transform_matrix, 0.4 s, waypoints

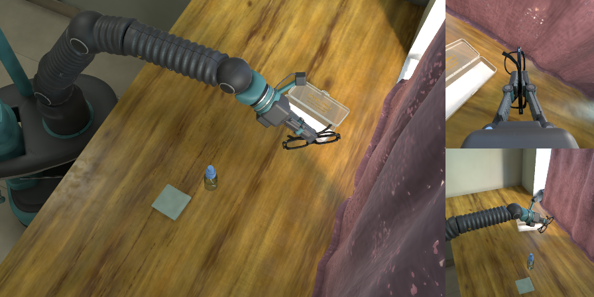R 646 -554 109, 63 -54 -55, -34 -84 43, 6. Camera 251 -1048 1098, 17 46 -87, 95 -32 1
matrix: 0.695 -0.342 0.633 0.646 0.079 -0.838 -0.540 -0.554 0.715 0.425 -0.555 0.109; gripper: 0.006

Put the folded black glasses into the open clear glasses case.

matrix: 0.623 -0.642 0.447 0.676 -0.361 -0.743 -0.563 -0.501 0.694 0.189 -0.695 0.098; gripper: 0.004
